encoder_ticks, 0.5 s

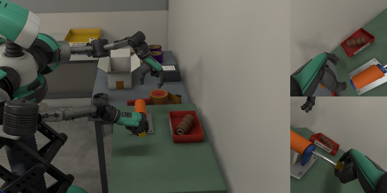R joints 109 39 -117 112 -153 46 -83, 570 -32 75, 30 19 -94, 92 22 34, 9, tips 14 35 122, 14 72 124, 6 45 62, -10 43 56, -22 41 51. L joints 85 44 -58 93 60 -98 52, 574 218 180, -20 -4 -98, -95 -23 21, 67, tips 15 -6 124, 24 -88 125, 6 -88 125, -10 -40 66, -21 -39 60. Torso joints 238. Camera 791 -1064 819, -17 86 -48, 98 18 -1
3287,2491,717,3318,305,2572,1099,9,14,35,122,14,72,124,6,45,62,-10,43,56,-22,41,51,3011,2553,1384,3106,2728,928,2635,67,15,-6,124,24,-88,125,6,-88,125,-10,-40,66,-21,-39,60,238

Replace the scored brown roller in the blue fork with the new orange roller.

3284,2480,721,3316,306,2576,1102,13,15,32,123,14,75,124,6,45,62,-11,43,56,-21,41,51,3011,2552,1384,3105,2728,928,2634,67,15,-5,124,24,-88,125,6,-88,125,-10,-40,66,-21,-39,60,238
